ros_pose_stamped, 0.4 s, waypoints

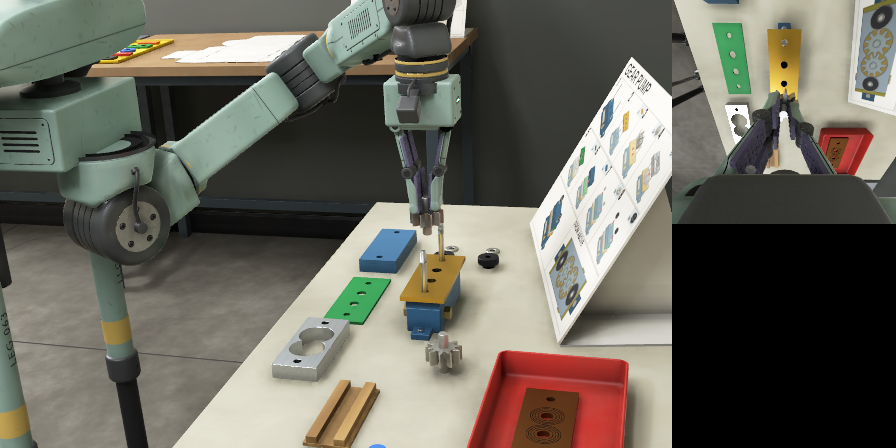R 649 38 1028, 0 -1 -100, 100 1 0, 9. Base. Camera 920 -1076 1406, -31 89 -34, 95 31 -7
pose: {position: {x: 0.6490, y: 0.0377, z: 1.0278}, orientation: {x: 0.705, y: 0.709, z: -0.002, w: 0.003}}
gripper: {position: 0.0093}
base: {forward: 0.0000, left: 0.0000, turn_left: 0.000}

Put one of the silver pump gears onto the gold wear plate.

pose: {position: {x: 0.6496, y: 0.0415, z: 0.9726}, orientation: {x: 0.706, y: 0.708, z: 0.000, w: 0.001}}
gripper: {position: 0.0000}
base: {forward: -0.0001, left: 0.0000, turn_left: 0.000}
